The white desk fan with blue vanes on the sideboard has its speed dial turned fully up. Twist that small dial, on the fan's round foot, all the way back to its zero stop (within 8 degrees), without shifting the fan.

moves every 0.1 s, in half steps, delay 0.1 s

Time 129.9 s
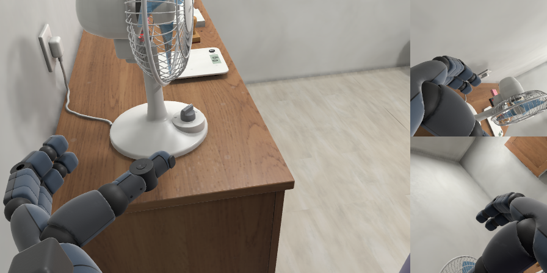C536 R580521375401489503507463593083t517489604i526592607m507592607e673585375 L480548309537492592590480462083t517511604i526408607m507408607e519615261

R502498498 L502496498
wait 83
L505502507503504517500t500494501i500507500m500507500
L506504520505508536500t500489501i500512500m500512500
L506508532507510548500t500488501i500512500m500512500
L507510536507512558500t500487500i500512500m500512500
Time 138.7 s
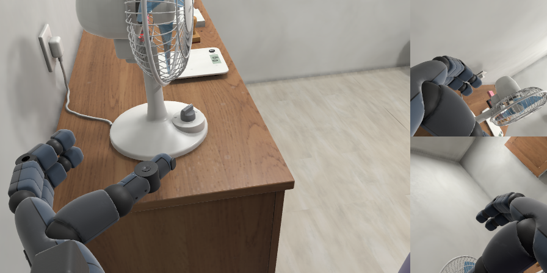C536 R580521375401489503507463593083t517489604i526592607m507592607e673585375 L480548311541495591591493459076t517505605i526414607m507414607e519616265

L511512539508514563500t500494500i500503500m500502500
L514514541508514565500t500489500i500508500m500504500
L516514542508514565500t500495500i500504500m500504500e501508557
L516514542510514565500t500497500i500505500m500505500
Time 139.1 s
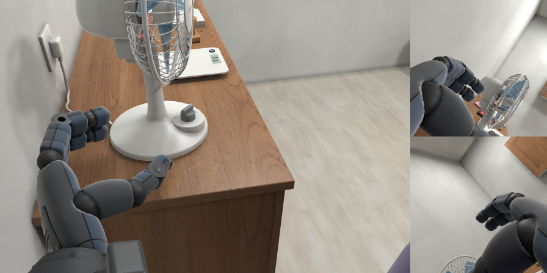C536 R580521375401489503507463593083t517489604i526592607m507592607e673585375 L482552320548511587580536451055t517494606i526423607m507423607e520619276

L516516544510514563500t500493500i500505500
L514520545508514563500t501480497i500514498m500507499
L516522546508512565500t500495499i500505499m500503499
L515522548508512565500t500507500i500499500m500499500
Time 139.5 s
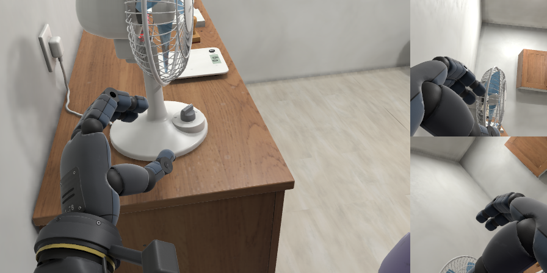C536 R580521375401489503507463593083t517489604i526592607m507592607e673584375 L485557331548529583547571448037t517484605i526430607m507430607e520619286

L515524550508514565500
L515526550508514565500e492494533
L514528552508514563500e492494533
L514530556508514563500i500499500m500499500
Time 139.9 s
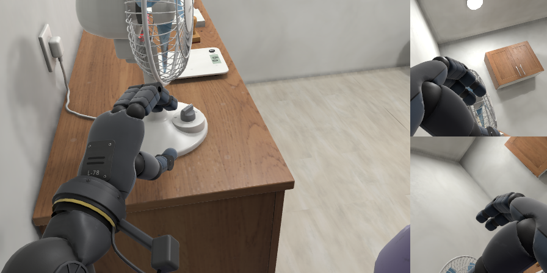C536 R580521375401489503507463593083t517489604i526592607m507592607e673584375 L488563342537546581502587450044t517489605i526430606m507430606e518618293

L513532558510514565500
R503496496 L515532560510512565500
L514536566508512565500
L511540569508514565500
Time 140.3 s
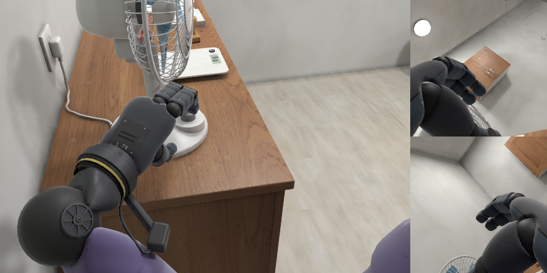C536 R580521375401489503507463593083t517489604i526592607m507592607e673584375 L490571355521555581456579458046t517490605i526429606m507429606e516617298

L510542575508514565500
L510546583510512563500e499492526
L511550592511512561500e501492529
L512550594509512559500e499492528
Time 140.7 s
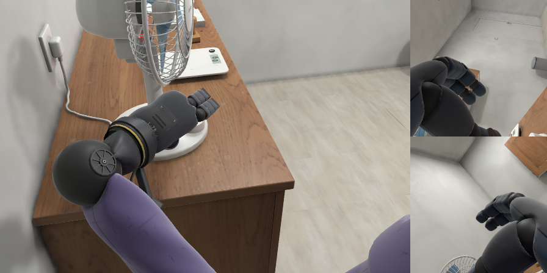C536 R580521375401489503507463593083t517489604i526592607m507592607e673584375 L492581373503556583420551469046t517490605i526429606m507429606e515615302

L509542577505510546500e497492524
L505528556504506529500
L503512527503502515500
L503500507
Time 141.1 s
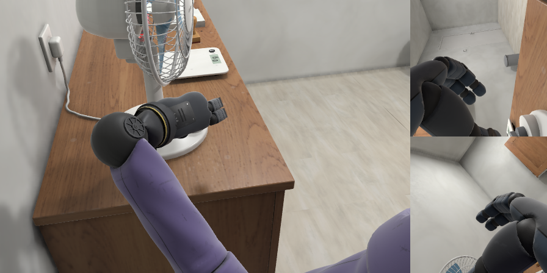C536 R580521375401489503507463593083t517489604i526592607m507592607e673584375 L493590390491550586405521478046t517490605i526429606m507429606e515614307

hold
hold
hold
hold
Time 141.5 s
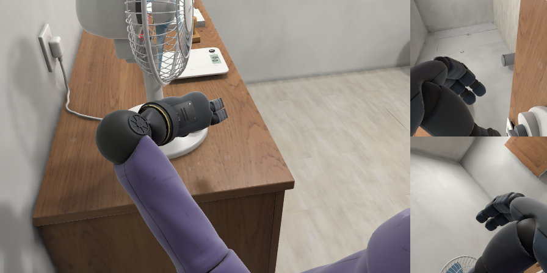C536 R580521375401489503507463593083t517489604i526592607m507592607e673584375 L493591392490550586404519478046t517490605i526429606m507429606e515614307

L503494496
hold
L503494496
hold
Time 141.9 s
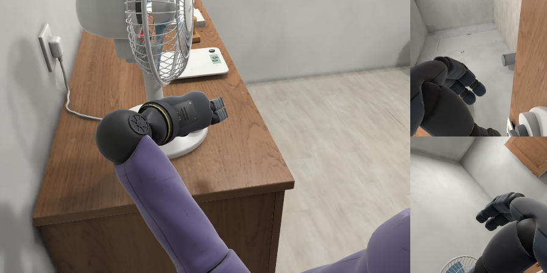C536 R580521375401489503507463593083t517489604i526592607m507592607e673584375 L493590391490550586405520478046t517490605i526429606m507429606e515614307

hold
hold
hold
hold
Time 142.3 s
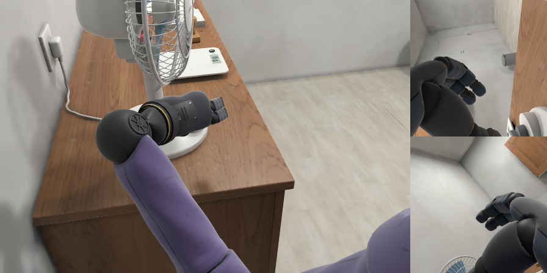C536 R580521375401489503507463593083t517489604i526592607m507592607e673584375 L493590391490550586405520478046t517490605i526429606m507429606e515614307

hold
hold
hold
hold
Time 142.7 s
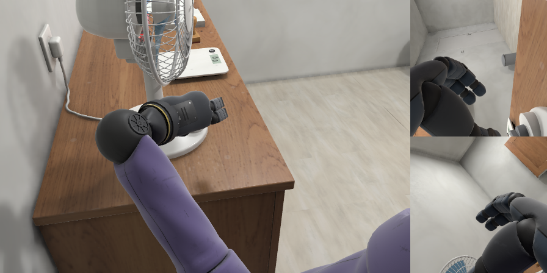C536 R580521375401489503507463593083t517489604i526592607m507592607e673584375 L493590391490550586405520478046t517490605i526429606m507429606e515614307

hold
hold
hold
hold
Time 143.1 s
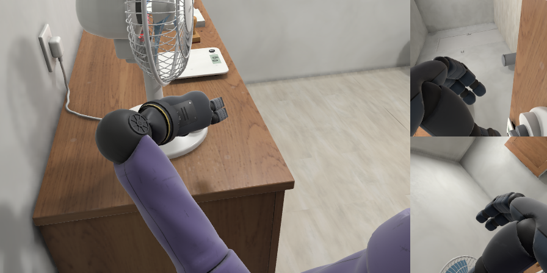C536 R580521375401489503507463593083t517489604i526592607m507592607e673584375 L493590391490550586405520478046t517490605i526429606m507429606e515614307

hold
hold
hold
hold
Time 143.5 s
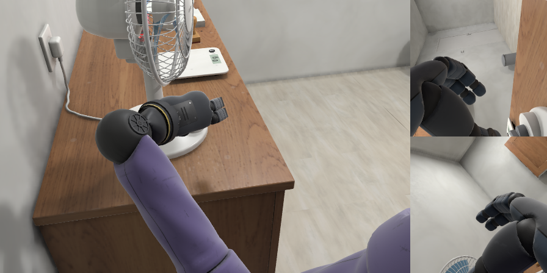C536 R580521375401489503507463593083t517489604i526592607m507592607e673584375 L493590391490550586405520478046t517490605i526429606m507429606e515614307

hold
hold
hold
hold
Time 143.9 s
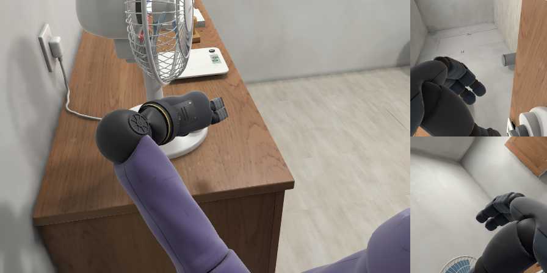C536 R580521375401489503507463593083t517489604i526592607m507592607e673584375 L493590391490550586405520478046t517490605i526429606m507429606e515614307

hold
hold
hold
hold
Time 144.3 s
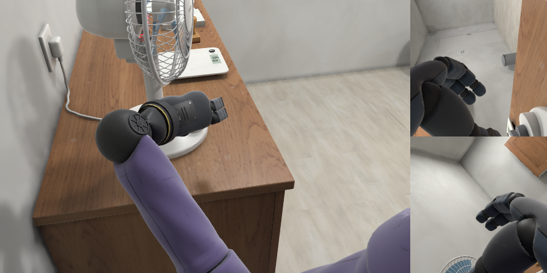C536 R580521375401489503507463593083t517489604i526592607m507592607e673584375 L493590391490550586405520478046t517490605i526429606m507429606e515614307

hold
hold
hold
hold
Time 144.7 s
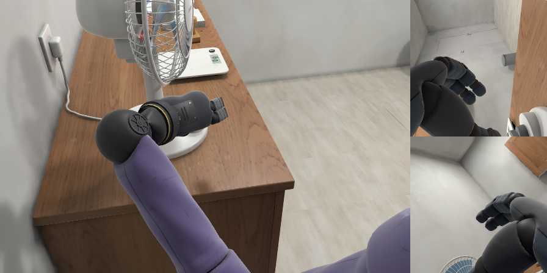C536 R580521375401489503507463593083t517489604i526592607m507592607e673584375 L493590391490550586405520478046t517490605i526429606m507429606e515614307

hold
hold
hold
L497512528
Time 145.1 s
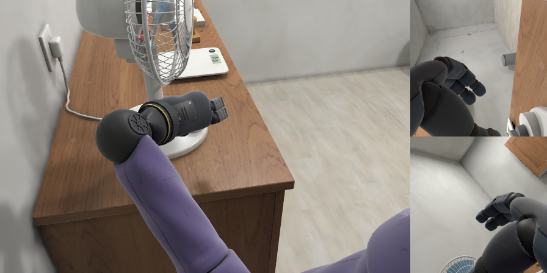C536 R580521375401489503507463593083t517489604i526592607m507592607e673584375 L493590391490550586405520478046t517490605i526429606m507429606e515614307

L491526555500498500500
L489532567
L489530565
L490528561
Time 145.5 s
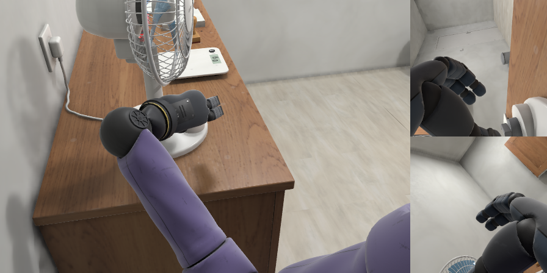C536 R580521375401489503507463593083t517489604i526592607m507592607e673584375 L491595401490550586405520477046t517490605i526429606m507429606e514612312

L492524553500498502500
L494522544e503484535
L495518534
L499512524
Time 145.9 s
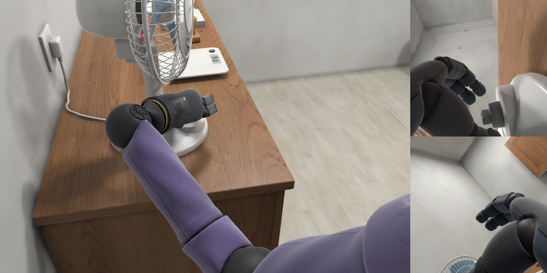C536 R580521375401489503507463593083t517489604i526592607m507592607e673584375 L489601414489550586405519476046t517490605i526429606m507429606e514608320

L499506514
L501502504
hold
L502500500
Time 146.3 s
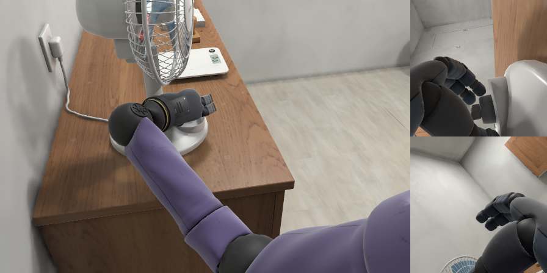C536 R581521375401489503507463593083t517489604i526592607m507592607e673584375 L488603418488550586405519476045t515489605i526429606m507429606e514606322

Lt502502501
Lt503502501
hold
Lt504503500
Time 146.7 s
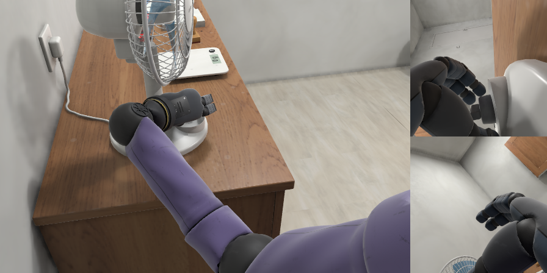C536 R581521375401489503507463593083t517489604i526592607m507592607e673584375 L488603418488550586405519476045t515489606i526429606m507429606e514606322

hold
hold
Lt504504500
Lt505504500
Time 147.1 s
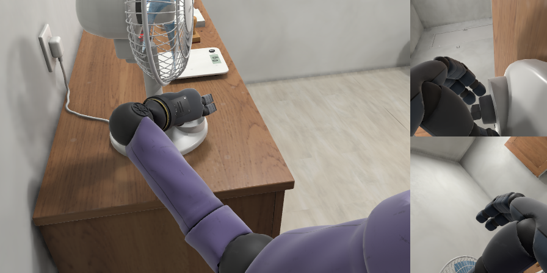C536 R581521375401489503507463593083t517489604i526592607m507592607e673584375 L488603418488550586405519476045t515490606i526429606m507429606e514606323

Lt502490500i500511500m500511500
Lt502489500i500512500m500512500
Lt501489500i500511500m500511500
Lt501498500i500502500m500501500
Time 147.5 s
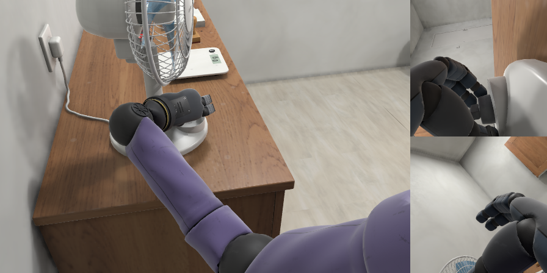C536 R580521375401489503507463593083t517489604i526592607m507592607e673584375 L488604418488550586405519476031t516484606i526437607m507437607e514606322

Lt501496499i500503499m500500499
Lt501497499i500502499
L503496496500496500500m500502499
L503494496498488500500t501497500i500503500
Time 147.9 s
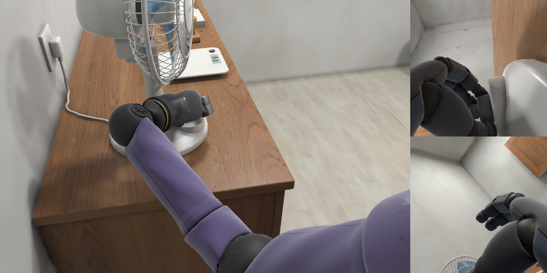C536 R580521375401489503507463593083t517489604i526592607m507592607e673584375 L488604418489550586405519476025t516481605i526440606m507440606e514606322

L505494495498478500500t501496500
L505494495498470500500t501495499i500504499m500502500
L505496497498464500500t501494499
L505496497496462499500t501493499i500505499
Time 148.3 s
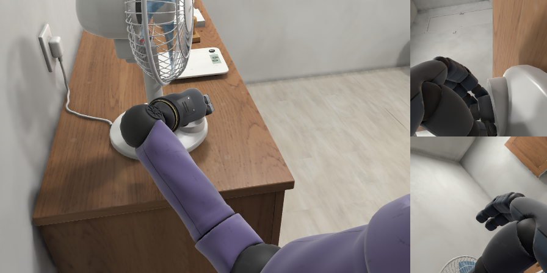C536 R580521375401489503507463593083t517489604i526592607m507592607e673584375 L488604418476551582410519462025t516481606i526440606m507440606e518610320

L505496497496464497500e525518487
L507496497498464498500e510514480
L507496497498464500500m500503499e504512478
L506496499496464499500e505508487
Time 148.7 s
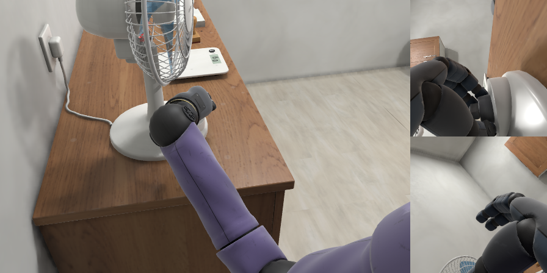C536 R580521375401489503507463593083t517489604i526592607m507592607e673584375 L488604418455553571424519438024t516480606i526440607m507440607e524614316

L506496499496464497500e509506494
L508496500498464498500e515504499
L508496500498464500500e517502505
L508496500496464497500e518500512
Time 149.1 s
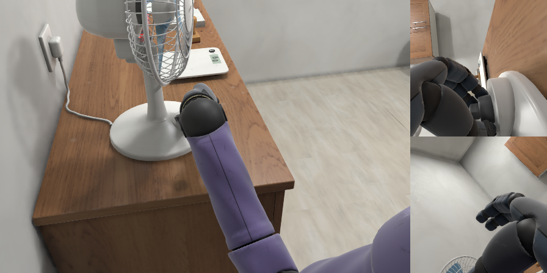C536 R580521375401489503507463593083t517489604i526592607m507592607e673584375 L488604418438555555444519419024t516480606i526440607m507440607e525616314

L508498502496464497500e517498516
L508498502498464498500e515496519
L508498502498464498500e512494521
L508498502498464498500e509492526
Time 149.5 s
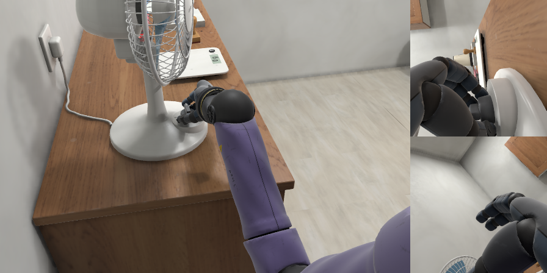C536 R580521375401489503507463593083t517489604i526592607m507592607e673584375 L488603418426557535469518407024t515480606i526440606m507440606e529615317

L508498502496462497500t503493499e505488527
L507500503496462497500e498484530
L507500503498464498500e494480531
L507500503499464496500e492478533
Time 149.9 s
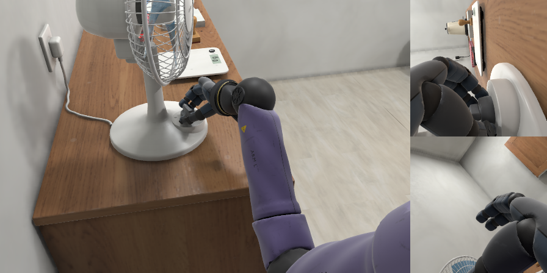C536 R580521375401489503507463593083t517489604i526592607m507592607e673584375 L488603417420559513497518402024t515481606i526441606m507441606e529613322

L507500503499464496500e489472537
L507502503498464498500e488468539
L507502503496464497500e488466542
L507502503497464495500e493464546
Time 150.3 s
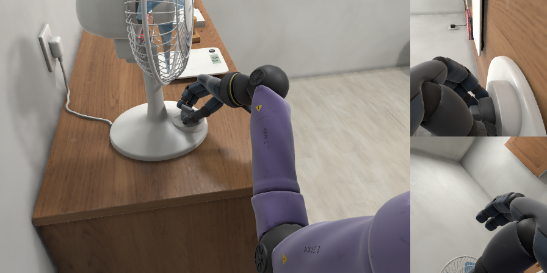C536 R580521375401489503507463593083t517489604i526592607m507592607e673584375 L488603417421560491524518405025t515481606i526441606m507441606e526608329

L507502503499462496500e501462545
L506504503499462496500e505458546
L506504503499464496500
L506504503499464496500
